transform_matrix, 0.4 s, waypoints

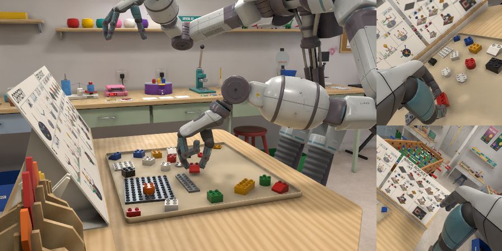R 650 -300 427, 0 0 -100, 100 0 0, 119, tips 21 -14 152, 30 130 154, 6 130 155. L 604 213 40, 0 0 -100, -94 35 0, 11, tips 21 -36 152, 24 -82 154, 9 -54 80. Camera 1064 1140 390, -42 -88 -22, -90 43 -1
right matrix: -0.001 1.000 0.000 0.650 1.000 0.001 -0.004 -0.300 -0.004 0.000 -1.000 0.427; gripper: 0.119; thumb: 0.021 -0.014 0.152; index: 0.030 0.130 0.154; middle: 0.006 0.130 0.155
left matrix: -0.347 -0.938 -0.003 0.604 -0.938 0.347 0.002 0.213 -0.001 0.004 -1.000 0.040; gripper: 0.011; thumb: 0.021 -0.036 0.152; index: 0.024 -0.082 0.154; middle: 0.009 -0.054 0.080

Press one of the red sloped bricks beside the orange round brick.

left matrix: -0.310 -0.951 -0.002 0.645 -0.951 0.310 0.002 0.240 -0.001 0.003 -1.000 0.064; gripper: 0.000; thumb: 0.023 -0.057 0.146; index: 0.026 -0.060 0.147; middle: 0.009 -0.056 0.078
